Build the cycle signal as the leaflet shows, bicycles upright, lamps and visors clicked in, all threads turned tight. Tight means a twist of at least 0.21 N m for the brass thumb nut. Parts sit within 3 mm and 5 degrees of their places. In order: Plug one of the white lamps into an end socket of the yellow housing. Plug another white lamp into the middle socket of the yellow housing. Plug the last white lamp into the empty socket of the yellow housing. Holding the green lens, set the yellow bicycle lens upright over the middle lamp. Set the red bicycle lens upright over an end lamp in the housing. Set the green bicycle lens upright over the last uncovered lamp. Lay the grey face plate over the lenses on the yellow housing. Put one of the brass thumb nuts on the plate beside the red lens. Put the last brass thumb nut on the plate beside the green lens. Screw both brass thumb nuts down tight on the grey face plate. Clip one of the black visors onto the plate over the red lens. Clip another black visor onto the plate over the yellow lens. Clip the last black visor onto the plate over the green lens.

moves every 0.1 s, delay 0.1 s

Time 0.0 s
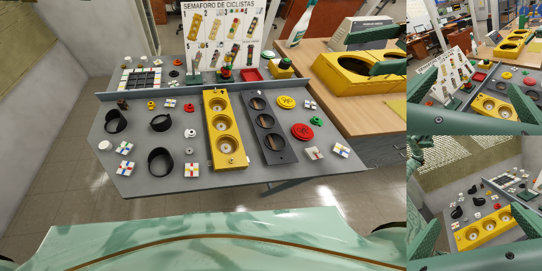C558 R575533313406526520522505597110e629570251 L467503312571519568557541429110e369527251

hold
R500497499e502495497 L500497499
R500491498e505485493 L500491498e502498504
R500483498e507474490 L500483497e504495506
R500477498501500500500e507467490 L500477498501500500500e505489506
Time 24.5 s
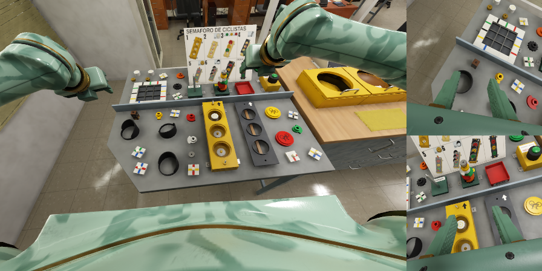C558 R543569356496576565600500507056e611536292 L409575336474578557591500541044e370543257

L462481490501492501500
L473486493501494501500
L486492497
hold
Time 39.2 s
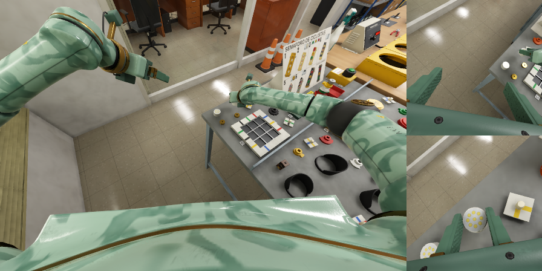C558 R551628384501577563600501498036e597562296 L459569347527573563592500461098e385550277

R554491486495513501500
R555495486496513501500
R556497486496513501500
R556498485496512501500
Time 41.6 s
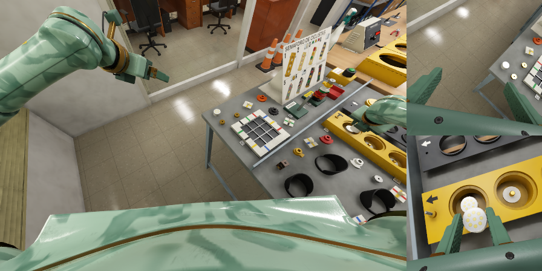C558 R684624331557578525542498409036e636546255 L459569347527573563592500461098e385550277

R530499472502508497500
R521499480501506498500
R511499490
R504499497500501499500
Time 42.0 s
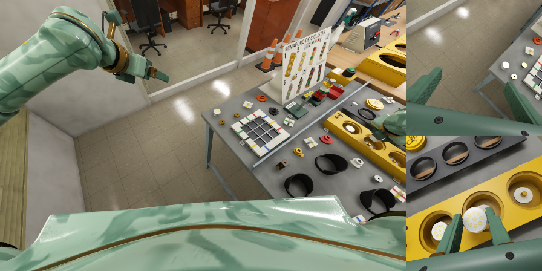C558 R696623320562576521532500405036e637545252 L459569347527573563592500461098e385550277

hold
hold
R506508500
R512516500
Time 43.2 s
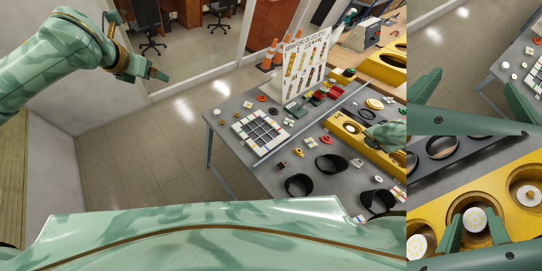C558 R701637320563574522532500405036e632555260 L459569347527573563592500461098e385550277

R498513499
R498512499498500502500
R498512499
hold
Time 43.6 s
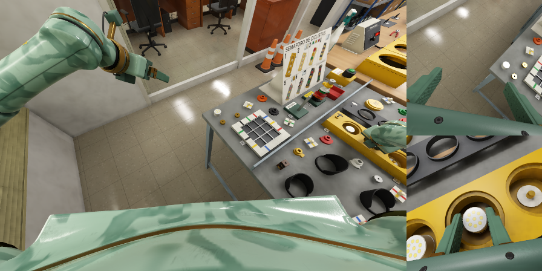C558 R702637321565573522532500405036e632556261 L459569347527573563592500461098e386550277

hold
R498505499
R499499499
R499498499
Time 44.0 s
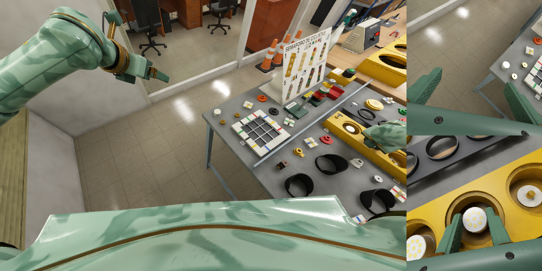C558 R701637320564574521532500405036e632555260 L459569347527573563592500461098e385550277

hold
R499498498
hold
hold
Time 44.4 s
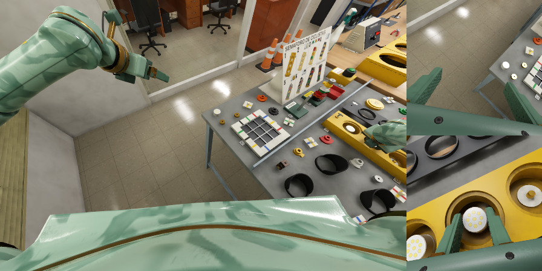C558 R700637320563575521532500405036e632555259 L459568347527573563592500461098e385550277

R499498498500500500510
R499498498500500500508
hold
R499498500
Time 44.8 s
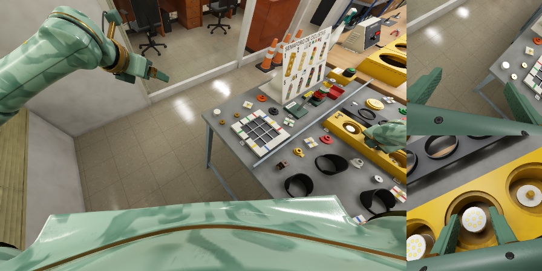C558 R700637320563575521532500405044e632555259 L459568347527573563592500461098e385550277

hold
hold
hold
R499487500
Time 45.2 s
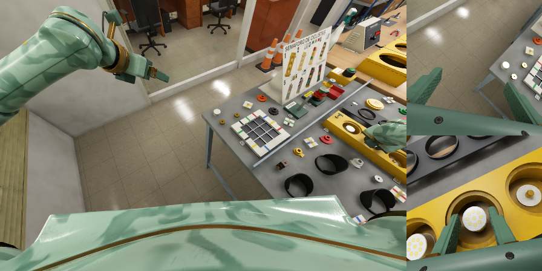C558 R700637320563575521532500405044e632555259 L459569347527573563592500461098e385550277

R496476501499499500512
R481476504499496501500
R464484508498493503500
R452491511498491504500
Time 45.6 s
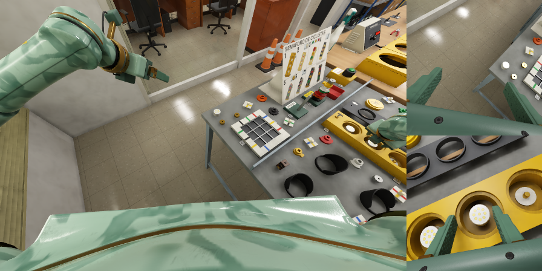C558 R693628322560576523537499407056e636547254 L459568347527573563592500461098e385550277

R447496512497489504500
R444499512497488503500
R443500512498488503500
R442500513498489503500
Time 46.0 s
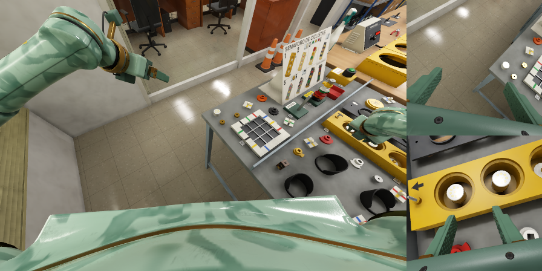C558 R670627327553580529552497414056e637545251 L459569347527573563592500461098e385550277

R443499513498489503500
R443499513498488503500e498499508
R443500512498488503500
R444499512499488503500
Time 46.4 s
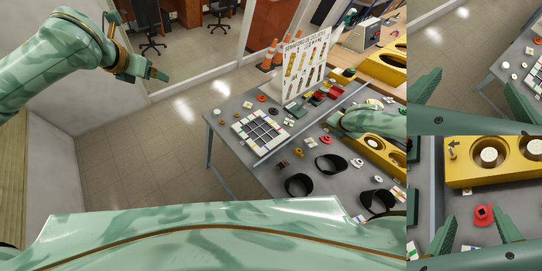C558 R646627333544582535565497424056e636545254 L459569347527573563592500461098e385550277

R444500512499488503500
R444500512500488502500
R444499512500488502500
R444499512500488502500
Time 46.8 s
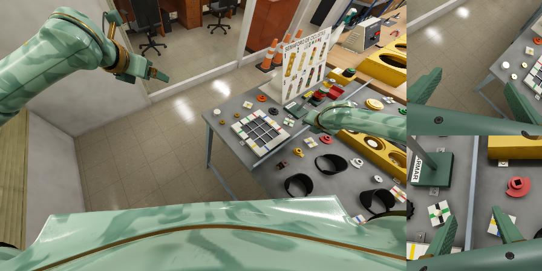C558 R622627338535584542578499437056e634548259 L459569347527573563592500461098e385550277

R444499513500488501500
R444500512501488501500
R444499512501488501500
R444499512501488501500
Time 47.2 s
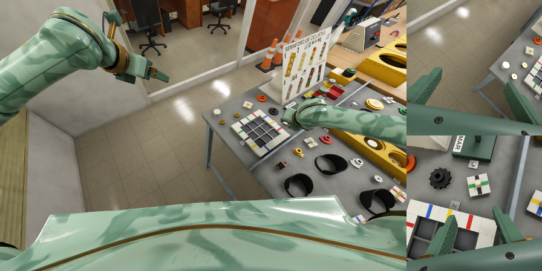C558 R598627344526584547587500452056e629553268 L459569347527573563592500461098e385550277

R445499512502488501500e482510525
R445499512502488500500
R445499512502488500500
R444499512503488500500
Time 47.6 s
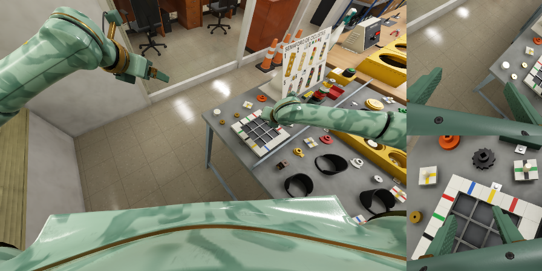C558 R575627349517583553595501468056e620558279 L459569347527573563592500461098e385550277

R444499512503488500500
R444499512503488500500
R444498512504488500500
R444498512504488500500
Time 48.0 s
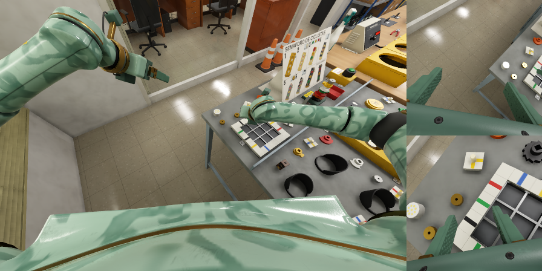C558 R551627355508580559599502485056e608564289 L459569347527573563592500461098e385550277

R445498511504489499500
R447498511504489499500e465505519
R450499510504490499500e467503517
R461499508504492499500
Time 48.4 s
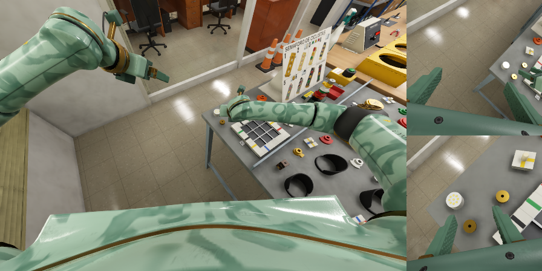C558 R529627360499577564600500501056e593566297 L459569347527573563592500461098e385550277

R472499505503494500500
R485498503
hold
hold
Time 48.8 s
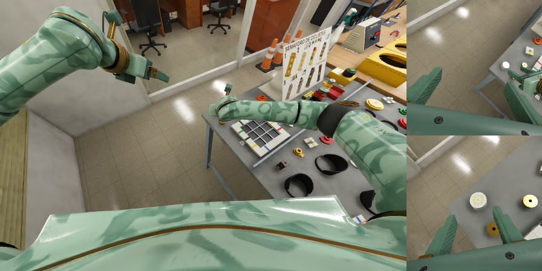C558 R521626362496575566600500506056e587567299 L459569347527573563592500461098e385550277

hold
hold
R502508507
R504515515
R504519518
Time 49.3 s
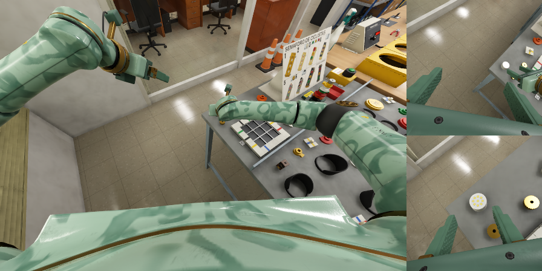C558 R522630365496575566600500506056e586568299 L459569347527573563592500461098e385550277

R502518517
R501517515
R500515514
R500514512
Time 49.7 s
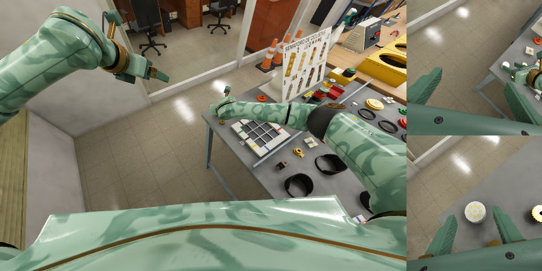C558 R522637372496576565600500506056e581570299 L459569347527573563592500461098e385550277

R499512510
R500507506
hold
hold
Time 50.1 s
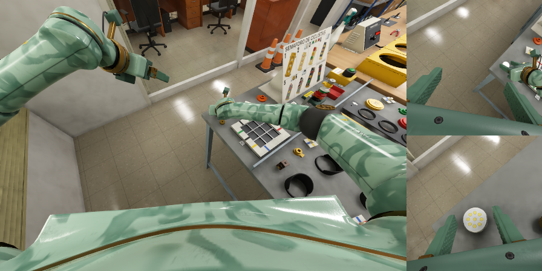C558 R522641375496575566600500506056e578571299 L459569347527573563592500461098e385550277

hold
R500501500
R500502500500500500460
R500502499500500500460
R500500499500500500460
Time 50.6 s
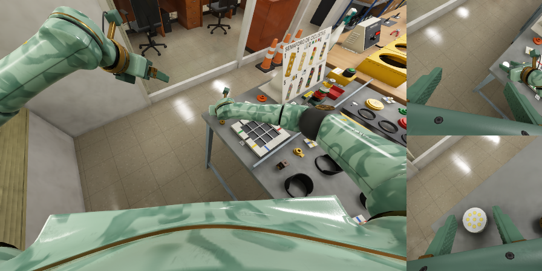C558 R522641375496575566600500506039e578572299 L459569347527573563592500461098e385550277

R500500499500500500490
R500500500500500500490
R500500500500500500490
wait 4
R503488499
R510477499499502500500
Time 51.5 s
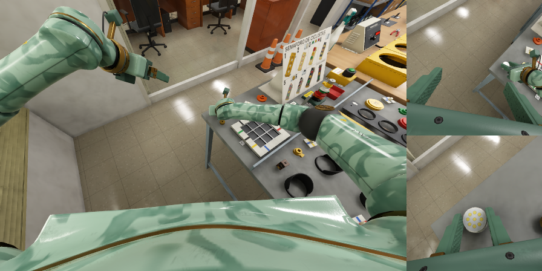C558 R522641374496575565600500506036e579571299 L459569347527573563592500461098e385550277

R527477497497505501500
R544484496495509502500
R555489495495511502500
R557489494495512502500
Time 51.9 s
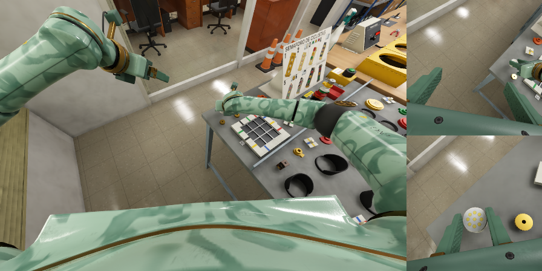C558 R536633373500578562600502497036e592566297 L459569347527573563592500461098e385550277

R558489494495513502500
R558490494495513501500
R559491493495513501500
R558491491495513501500
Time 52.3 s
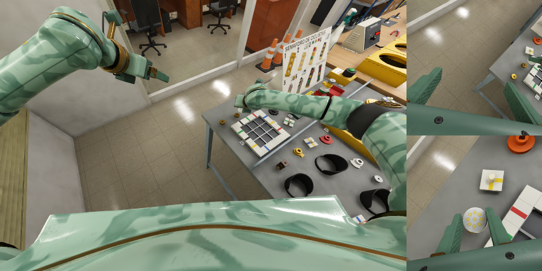C558 R560629370509583556598504478036e606561291 L459569347527573563592500461098e385550277

R558492489496513501500
R557493488497513500500e525486482
R557495486497513500500e523486482
R557495485497514500500
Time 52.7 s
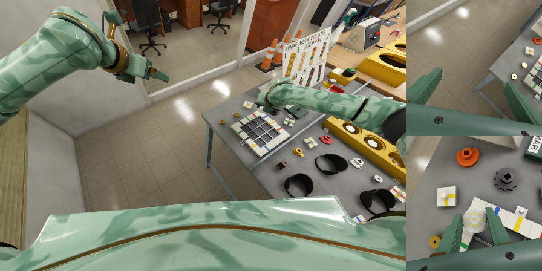C558 R584625366518585549592504460036e617555283 L459569347527573563592500461098e385550277

R557497484497514500500
R557497483497513499500
R557498481498513499500
R556498480498514499500
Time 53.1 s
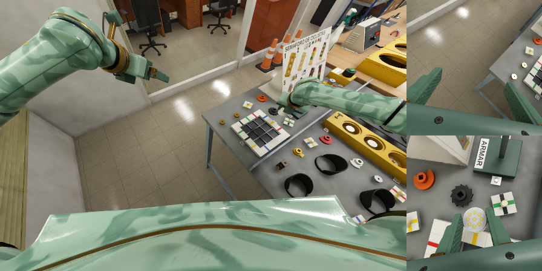C558 R609624359527587541582502443036e625551274 L459569347527573563592500461098e385550277

R555499479498514499500
R554499478499513498500
R554500476499513498500
R554500474499513498500
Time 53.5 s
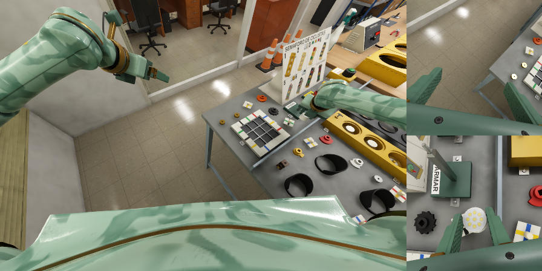C558 R632624349536587533569499428036e631549266 L459569347527573563592500461098e385550277

R554500473500514497500
R552500472500514497500
R552499471500513497500
R551499471501513497500
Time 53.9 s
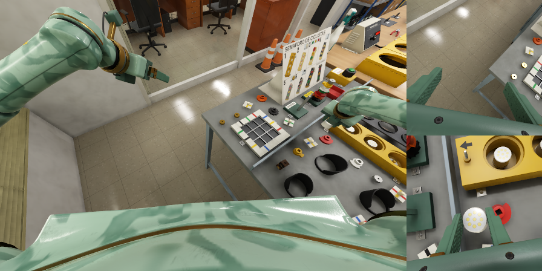C558 R654624338544586525553497415036e635546258 L459569347527573563592500461098e385550277

R550499469501513496500
R550499468501513496500
R550499467502513496500
R549499467502513496500
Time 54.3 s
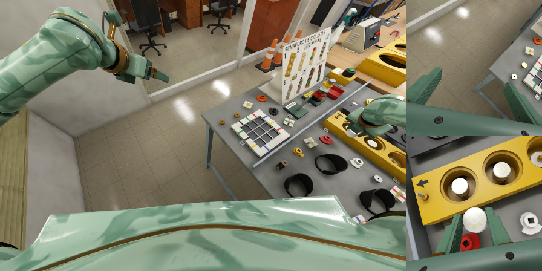C558 R676624325553583517536496407036e637544252 L459569347527573563592500461098e385550277

R548499465502513495500
R548499465502512495500
R545499466502512495500
R542499467502511495500
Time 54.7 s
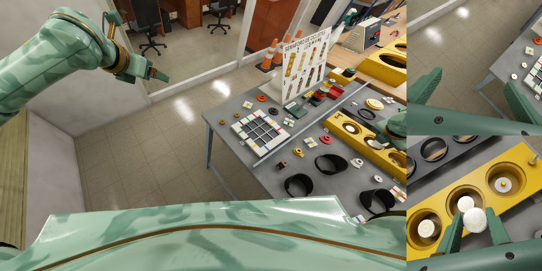C558 R697623310561579509518498402036e638543248 L459569347527573563592500461098e385550277

R534499473502509496500
R524499481502506497500
R512499490
hold
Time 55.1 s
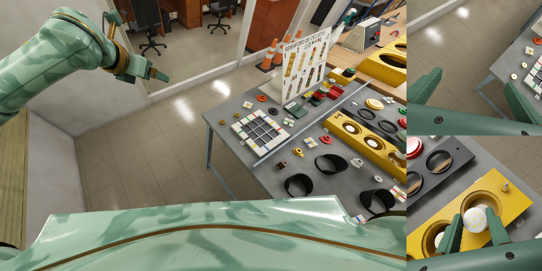C558 R709623300565576504507500400036e638544248 L459569347527573563592500461098e385550277

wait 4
R499500500
hold
hold
hold
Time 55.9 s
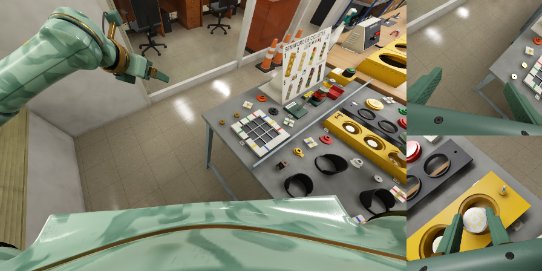C558 R709623300565576504507500400036e638544248 L459569347527573563592500461098e385550277

R507508498500500499500
R513517497
R512521498
R507519499501500499500e494513515
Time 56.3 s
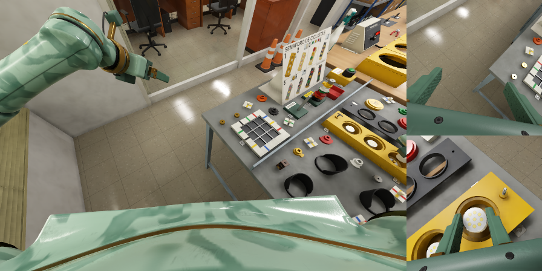C558 R713629299566575504507500400036e636549252 L459569347527573563592500461098e385550277

R503517499e495513513
R501515500
R500515498
R500514499
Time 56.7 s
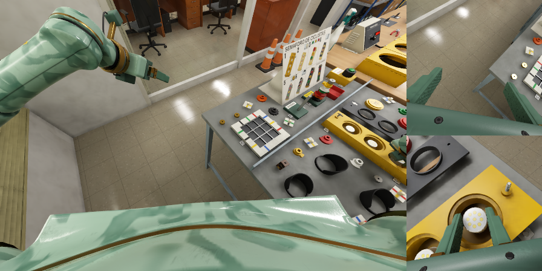C558 R714636299567574505507501400036e634554256 L459569347527573563592500461098e385550277

R499513499
R499513499
R499513499
hold
